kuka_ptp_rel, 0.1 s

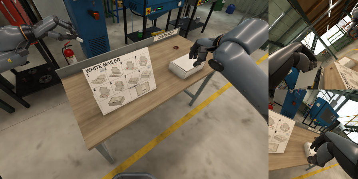R joints 21 60 -8 132 40 -84 45, 562 -266 1151, 21 0 -98, 98 -1 21, 26, tips 17 26 124, 25 68 124, 6 69 124, -15 69 121. L joints 48 89 -58 91 14 42 74, 637 267 1223, 44 -63 -64, -36 53 -77, 0, tips 17 -43 123, 24 -55 124, 6 -53 124, -13 -50 120. Torso joints 714. Base. Head 0 50. Camera 127 1 1465, 64 0 -77, 0 -100 0

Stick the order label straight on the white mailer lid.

R: PTP_REL {A1 0.06, A2 0.00, A3 -0.07, A4 0.02, A5 -0.03, A6 -0.05, A7 0.04}
L: PTP_REL {A1 -0.03, A2 0.01, A3 0.01, A4 -0.04, A5 0.03, A6 0.06, A7 -0.02}
